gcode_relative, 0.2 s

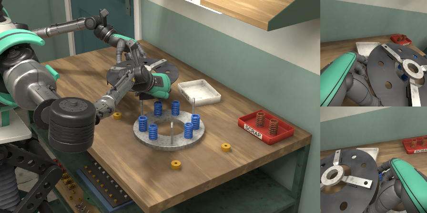R 452 -200 131, 16 70 -69, 96 -27 -5, 57, tips 6 -2 124, 12 96 125, 7 44 65, -10 42 58, -21 41 53. L 506 7 126, -22 -73 -65, -97 25 4, 57, tips 9 2 124, 12 -96 125, 6 -44 70, -10 -41 62, -21 -40 56. Base. Camera -248 -1308 796, 48 73 -48, 83 -55 0

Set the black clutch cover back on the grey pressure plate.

T1 G91 G1 X-8.8 Y-38.4 Z0.5 A0.1 B-0.1 C-4.7 S42.2
T1 M100 (thumb) 0.4 -1.1 0.2
T1 M100 (middle) 0.0 -0.6 1.4
T1 M100 (ring) 0.1 -1.1 1.1
T2 G91 G1 X6.7 Y-43.6 Z-0.1 A-0.1 B-0.1 C-4.8 S57.1
T2 M100 (thumb) -0.2 1.2 0.4
